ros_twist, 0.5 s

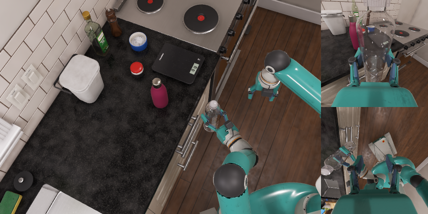R 500 -52 280, 0 0 -100, -47 -88 0, 61. L 546 117 160, 97 22 -14, 22 -98 0, 57. Camera 120 361 1342, 40 -5 -91, -32 -94 -9

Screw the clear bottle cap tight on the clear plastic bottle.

right_twist: {linear: {x: -0.001, y: 0.107, z: 0.001}, angular: {x: -0.01, y: -0.01, z: 0.00}}
right_gripper: {position: 0.069}
left_twist: {linear: {x: -0.062, y: -0.155, z: -0.052}, angular: {x: 0.01, y: -0.01, z: -0.24}}
left_gripper: {position: 0.047}
